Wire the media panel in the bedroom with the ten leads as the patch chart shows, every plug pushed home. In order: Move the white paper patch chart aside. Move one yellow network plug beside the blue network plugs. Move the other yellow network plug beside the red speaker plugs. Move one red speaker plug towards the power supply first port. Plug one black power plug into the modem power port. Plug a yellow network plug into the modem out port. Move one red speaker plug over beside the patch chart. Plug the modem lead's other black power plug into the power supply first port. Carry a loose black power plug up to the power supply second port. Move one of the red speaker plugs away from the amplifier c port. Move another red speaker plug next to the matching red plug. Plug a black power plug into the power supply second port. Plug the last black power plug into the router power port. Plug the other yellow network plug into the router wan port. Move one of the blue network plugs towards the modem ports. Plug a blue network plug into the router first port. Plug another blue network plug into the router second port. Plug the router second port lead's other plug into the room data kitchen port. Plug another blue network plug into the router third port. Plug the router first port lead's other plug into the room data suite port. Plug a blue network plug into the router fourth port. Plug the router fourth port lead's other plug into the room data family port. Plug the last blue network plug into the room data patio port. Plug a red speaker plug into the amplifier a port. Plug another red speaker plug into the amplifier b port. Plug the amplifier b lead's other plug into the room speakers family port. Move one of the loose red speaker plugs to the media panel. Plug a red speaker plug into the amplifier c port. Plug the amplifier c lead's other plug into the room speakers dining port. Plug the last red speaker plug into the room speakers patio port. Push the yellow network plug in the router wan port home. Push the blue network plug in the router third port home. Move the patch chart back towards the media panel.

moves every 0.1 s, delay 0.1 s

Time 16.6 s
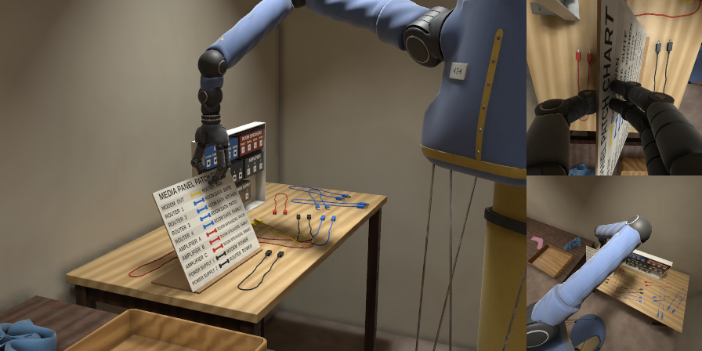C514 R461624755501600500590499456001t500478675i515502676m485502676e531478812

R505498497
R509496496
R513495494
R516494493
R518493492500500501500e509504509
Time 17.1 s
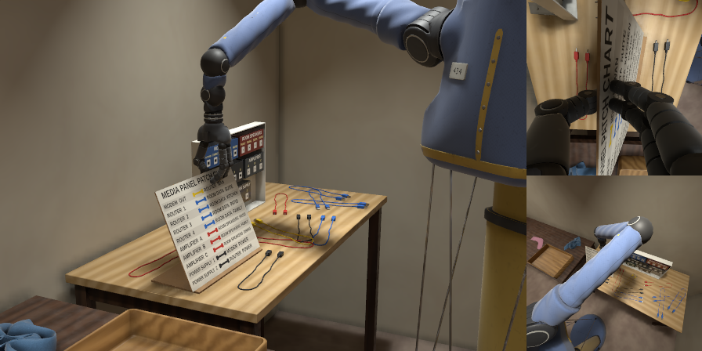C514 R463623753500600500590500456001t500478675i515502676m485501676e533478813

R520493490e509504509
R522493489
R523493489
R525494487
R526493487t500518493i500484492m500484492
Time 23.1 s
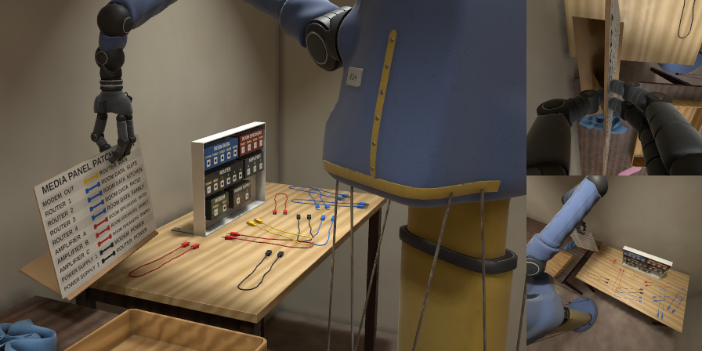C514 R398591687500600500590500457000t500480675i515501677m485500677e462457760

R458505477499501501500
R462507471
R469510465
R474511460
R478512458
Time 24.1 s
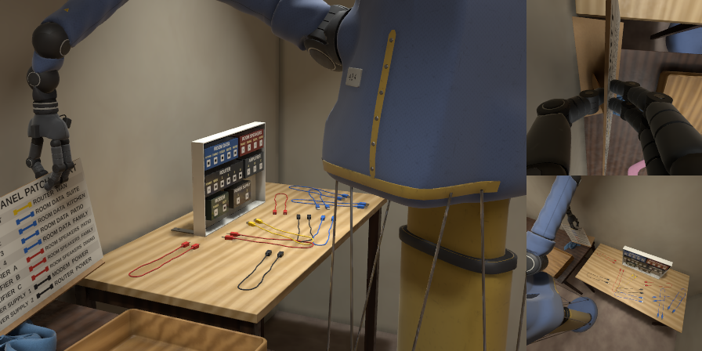C514 R365603651500600500590500457000t500480675i515501677m485500677e431457714

R495521485
R498522491
R501521497
R501518499
R502514500
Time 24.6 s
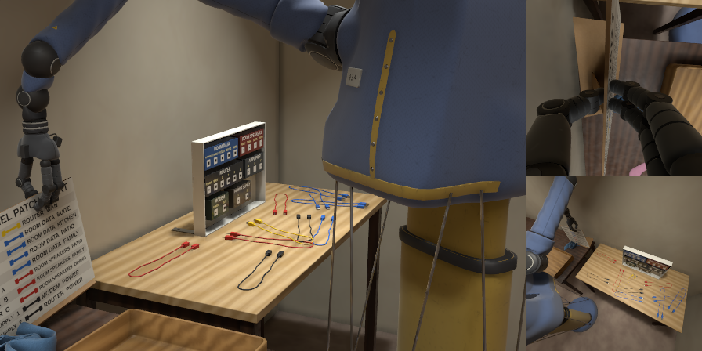C514 R362615645500600500590500457000t500480675i515501677m485500677e426463708

R502512500e494513498
R502510500e495511498
R501509500e496508497
R501507500t500518492i500484491m500485491e496507496
R501506500501500500500e496507496
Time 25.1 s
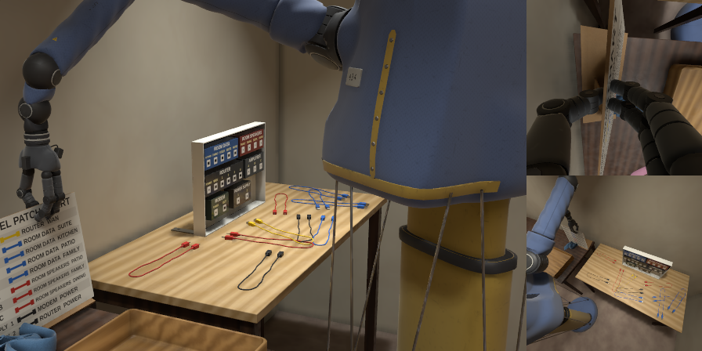C514 R362620645500600499590500457000t500479675i515501677m485499676e424466708

R497504502
R492503504
R487503507
R484504509
R483504509
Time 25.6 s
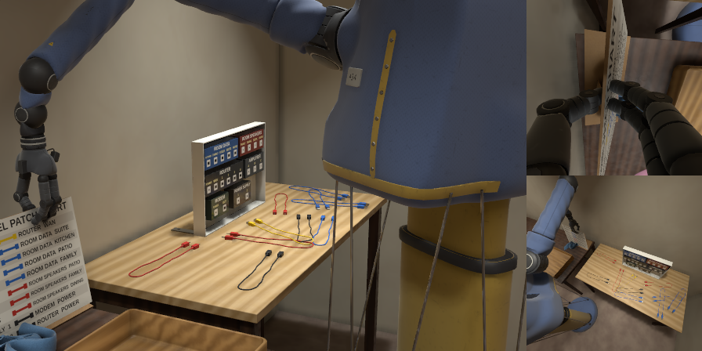C514 R357623647500600500590500457000t500479675i515501677m485499676e423469706

R482505509m500486493
R482506509
R483506509
R483507509
R483507509
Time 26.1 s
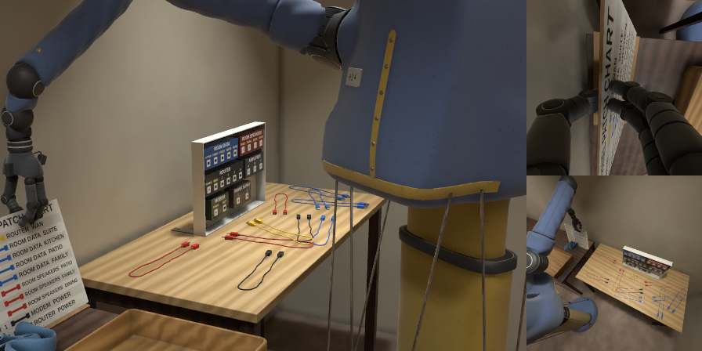C514 R347626652500600499590499457000t500478676i515500677m485499675e420473703

R486507508
R489505506
R493504504
R495503503
Rt500521491i500486492m500487494
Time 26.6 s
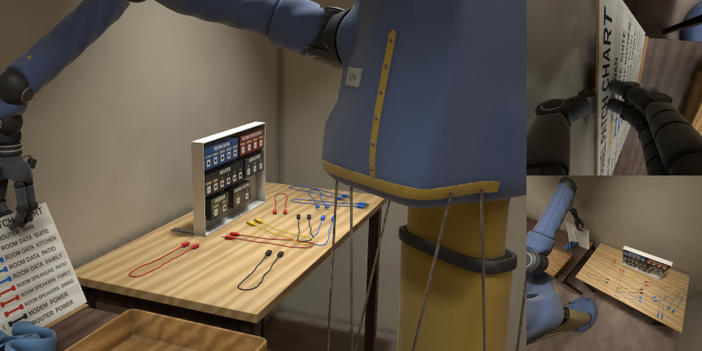C514 R340629655501600499590499457000t500477676i515500676m485499675e419477701

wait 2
Rt500511496i500493496m500493497
Rt500499500i500499500m500499500
Rt500498500i500501500m500501500
Rt500498500i500503500m500503500
Rt500498500i500504500m500504500
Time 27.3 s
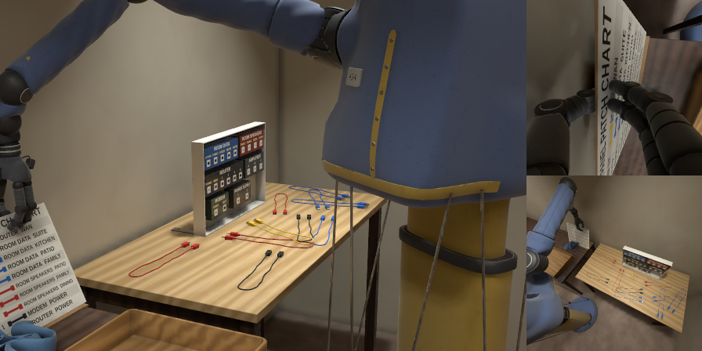C514 R340629655501600499590499457003t500474676i515501677m485500675e419477701

R502501500t500493500i500514501m500514501
Rt500484500i500531500m500528501
Rt500488500i500528501m500530502
Rt500495500i500517501m500519502
Rt500502500m500507501
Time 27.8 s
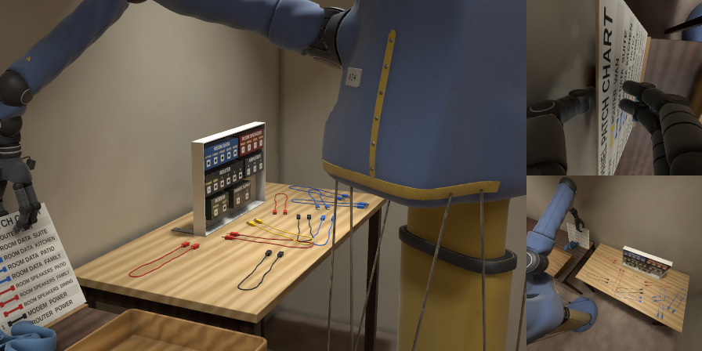C514 R340629656500600500590500457041t500461677i515526677m485524677e419477701

Rt500505500
Rt500505500
Rt500504500
hold
hold
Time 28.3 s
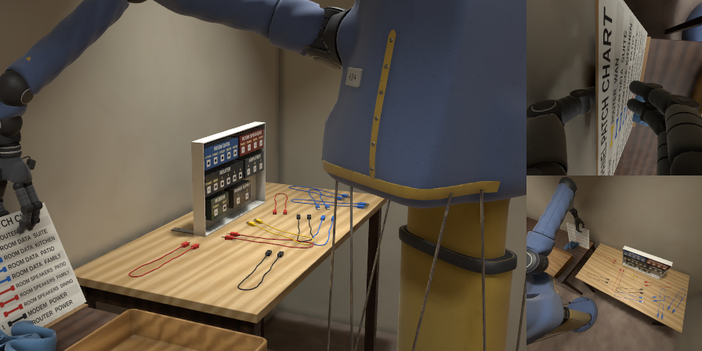C514 R340629655500600500590500457042t500467677i515532678m485532678e419477701

hold
hold
R502500501
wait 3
R501487499
R502473500
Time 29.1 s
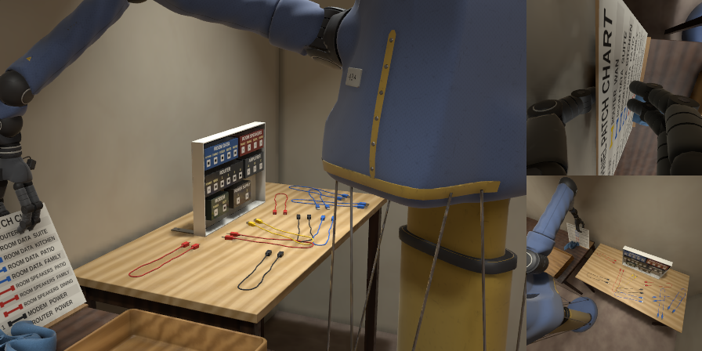C514 R340629656500600500590500457042t500467677i515532678m485532678e419477701

R507459502
R515456508
R529465516
R541480523e520486538
R548490527
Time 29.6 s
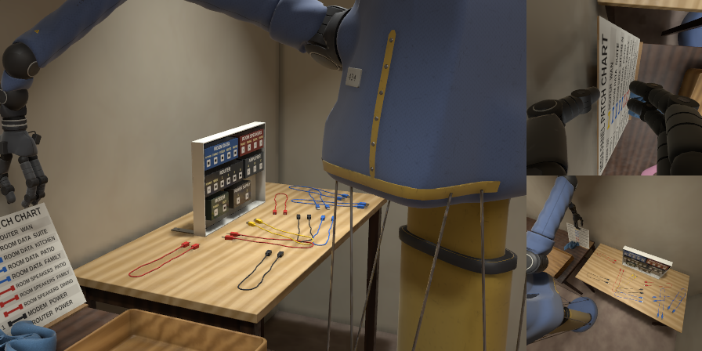C514 R348611661499600500590501457042t500467677i515532678m485532678e429463715

R549493528
R549493527
R549493527
R549493527
R548494527
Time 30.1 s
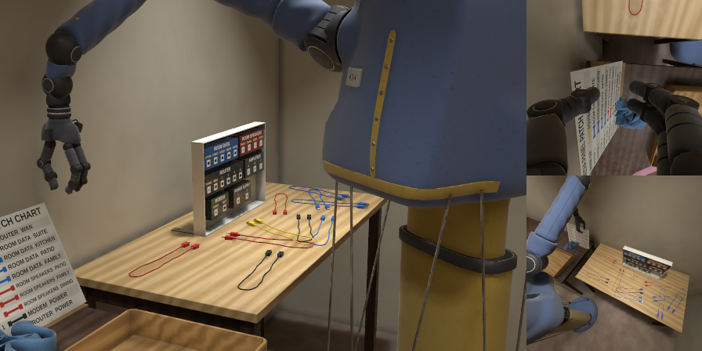C514 R370607674499600500590501457042t500467677i515532678m485532678e440460735

R542495523
R533496518
R523497512
R516498508
R509499504
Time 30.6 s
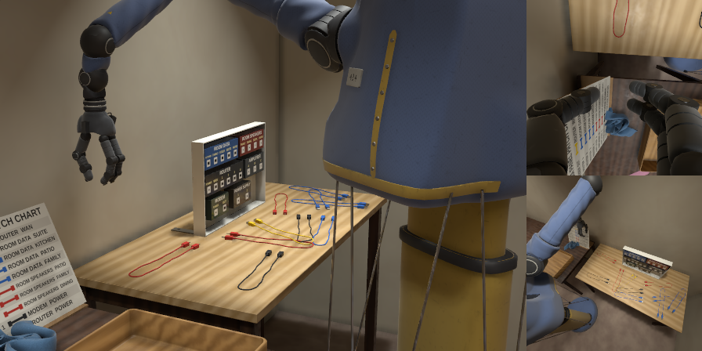C514 R390604686499600500590501457042t500467677i515532678m485532678e454461754

hold
hold
hold
Rt500477500i500486501m500485501
Rm500475491
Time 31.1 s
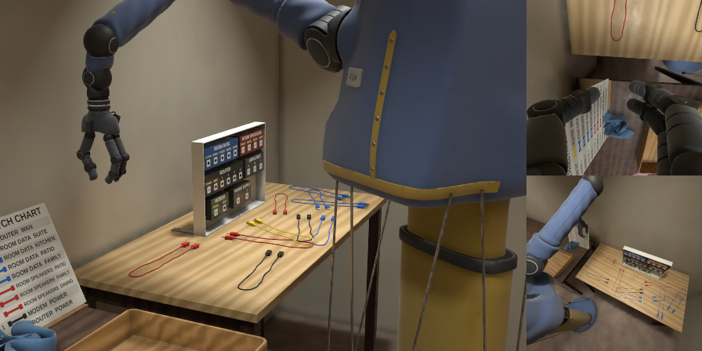C514 R391604687500600500590500456042t500466677i515532678m485531678e454461754

Ri500484500m500475491
Ri500490499m500476489
Rm500478487
Rm500479485
Rm500480484
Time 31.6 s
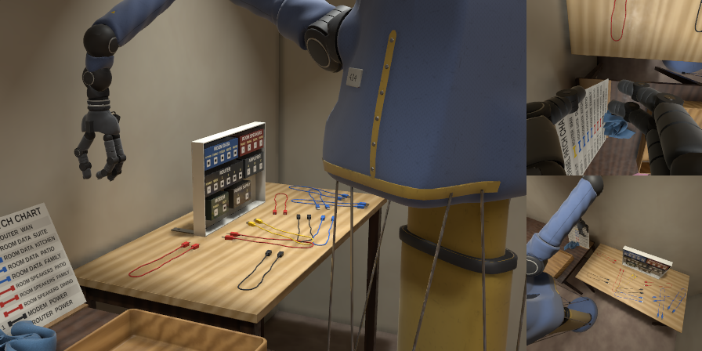C514 R391604687500600500590500456039t500444677i515514678m485497666e454461754

Ri500499500m500485485
Rm500490487
Rm500494489
Rm500497490
Rm500498491
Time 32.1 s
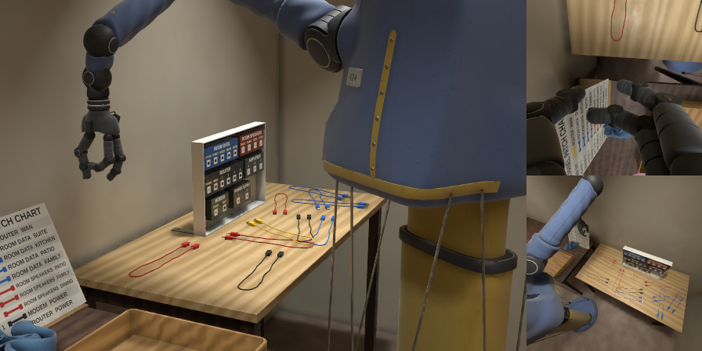C514 R391604687500600500590500456027t500444677i515513678m485475642e454461754

Rm500499491 B500500499
Rt500506498m500500491 B499501490
Rm500500492 B496502475
Rt500505498m500501492 B493504458
Rt500504498m500501492 B491506445
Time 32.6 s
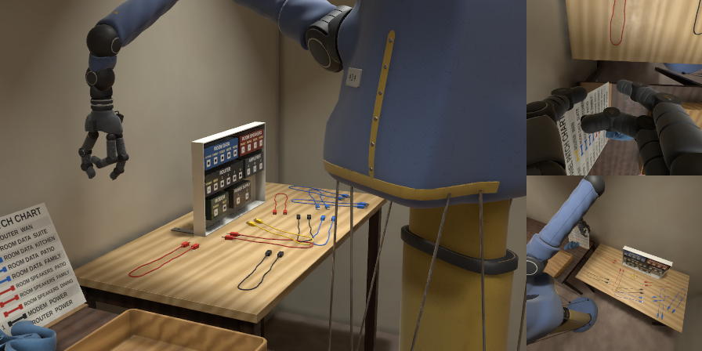C514 R395604696500600501588500452021t500449675i515513678m485473628e466460764

Rt500504497m500501492 B491506437
Rt500505497 B490506434
B490506437
B492505447
B494504461
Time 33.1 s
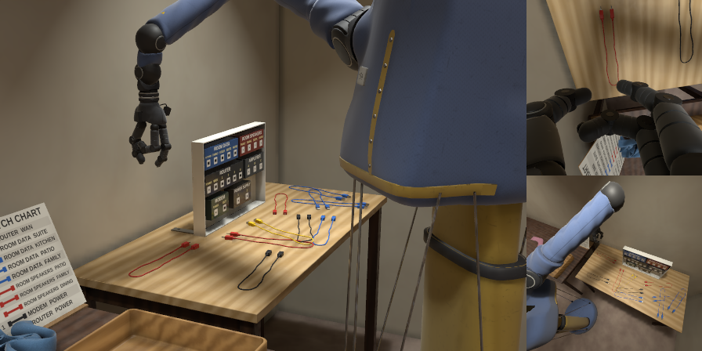C514 R420604735500600500576500435016t500455671i515513678m485475619e498461784

Rt500499501 B497502479
hold
hold
hold
hold
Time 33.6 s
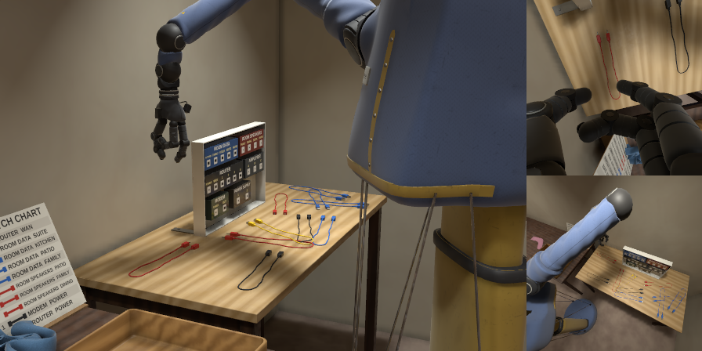C514 R429604746500600500571500430016t500455672i515513678m485475619e511461790

hold
hold
hold
hold
R510506508498506501500
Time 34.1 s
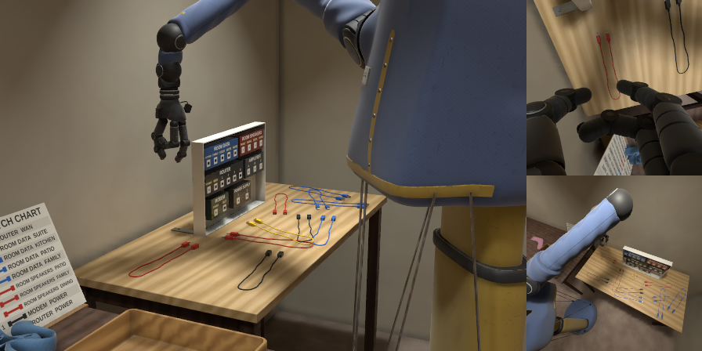C514 R430604747500600500571500430016t500455672i515513678m485475619e511461790

R520513517496513501500
R527517523495516502500e540532531
R526517523495516502500e535516521
R524517520495516502500e528499510
R524517520495517501500e523486503
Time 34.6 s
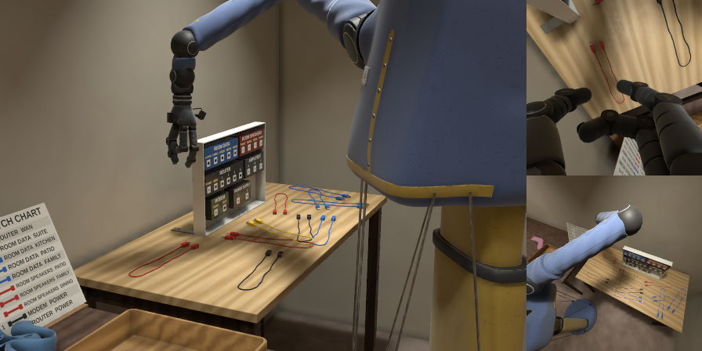C514 R438610755497600494556496417016t500455672i515513678m485475619e526470801

R527520524495519502500e522477498
R530521529494521503500e520470494
R535524535493523504500e515467490
R539526542493526506500e517475494
R540528546493529507500e528494505
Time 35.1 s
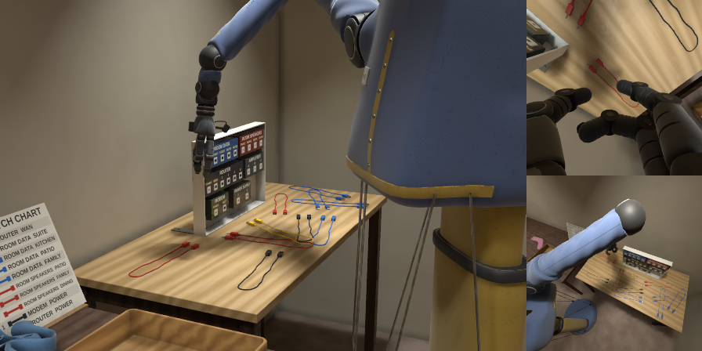C514 R452621769489598485523488403016t500455672i515513678m485475619e536458799

R539529546493529508500e534508513
R538530545494529508500
R536529546496529509500
R534529545497529509500
R533530545498529510500
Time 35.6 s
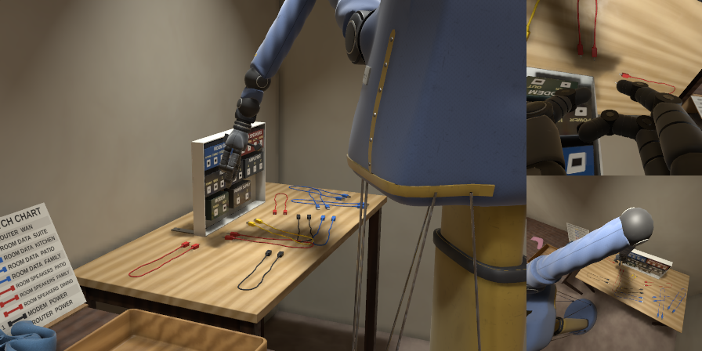C514 R473638797466593487470476408016t500455672i515513678m485475619e553461805

R532530546499529510500
R531530548499529510500
R529530548500530510500
R527531549502530510500
R525532548503529510500
